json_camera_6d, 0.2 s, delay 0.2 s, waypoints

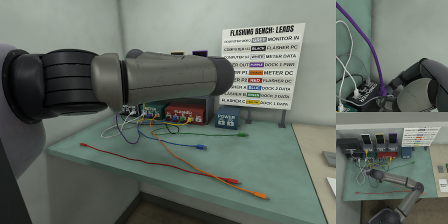R -164 -82 783, 20 46 87, -97 -4 25, 2, tips 13 29 105, 13 50 106, 5 38 53, -8 36 47. Base. Camera 362, -5 -94 -33
{"arm": {"position": [-0.164, -0.082, 0.783], "rotation": [-0.145, 0.889, -0.435, -0.968, -0.037, 0.247], "gripper": 0.002, "thumb": [0.013, 0.029, 0.105], "index": [0.013, 0.050, 0.106], "middle": [0.005, 0.038, 0.053], "ring": [-0.008, 0.036, 0.047]}, "base": [0.000, 0.000, 0.000]}

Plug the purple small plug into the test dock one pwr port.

{"arm": {"position": [-0.104, -0.128, 0.868], "rotation": [-0.252, 0.884, -0.395, -0.917, -0.088, 0.388], "gripper": 0.001, "thumb": [0.015, 0.045, 0.098], "index": [0.016, 0.034, 0.100], "middle": [0.005, 0.038, 0.053], "ring": [-0.008, 0.036, 0.047]}, "base": [0.000, 0.000, 0.000]}
